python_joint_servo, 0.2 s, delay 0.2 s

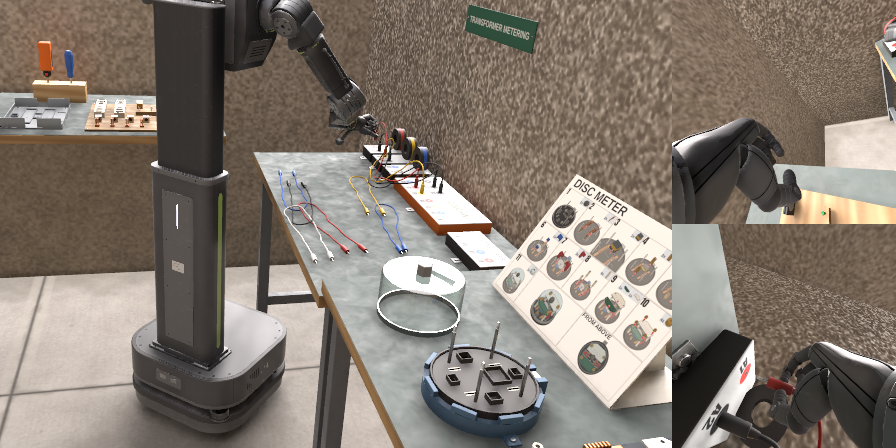R joints 30 27 -58 67 -43 -53 35, 619 -286 83, 44 -80 -41, 89 45 9, 1, tips 15 28 90, 18 47 91, 5 37 52, -9 36 47, -19 35 43. L joints 18 115 -32 135 74 -33 40, 394 347 350, 0 0 -100, -99 17 0, 11, tips 15 -23 91, 14 -56 92, 5 -37 63, -9 -34 56, -18 -33 50. Torso joints 866. Base. Camera -1530 -1152 731, 83 39 -40, 46 -89 8
right.servo_j([0.522, 0.467, -1.015, 1.165, -0.756, -0.933, 0.606])
right.gripper.move(0.001)
right.move_thumb(0.015, 0.028, 0.090)
right.move_index(0.018, 0.047, 0.091)
right.move_middle(0.005, 0.037, 0.052)
right.move_ring(-0.009, 0.036, 0.047)
right.move_little(-0.019, 0.035, 0.043)
left.servo_j([0.316, 2.008, -0.550, 2.364, 1.293, -0.576, 0.702])
left.gripper.move(0.011)
left.move_thumb(0.015, -0.023, 0.091)
left.move_index(0.014, -0.056, 0.092)
left.move_middle(0.005, -0.037, 0.063)
left.move_ring(-0.009, -0.034, 0.056)
left.move_little(-0.018, -0.033, 0.050)
torso.move(0.866)
base.move(0.000, 0.000, 0.000)

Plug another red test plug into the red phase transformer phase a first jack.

right.servo_j([0.523, 0.460, -1.015, 1.150, -0.761, -0.925, 0.616])
right.gripper.move(0.000)
right.move_thumb(0.016, 0.035, 0.087)
right.move_index(0.017, 0.040, 0.088)
right.move_middle(0.005, 0.038, 0.053)
right.move_little(-0.018, 0.035, 0.043)
left.move_index(0.014, -0.056, 0.091)
left.move_middle(0.005, -0.036, 0.062)
left.move_ring(-0.009, -0.034, 0.055)
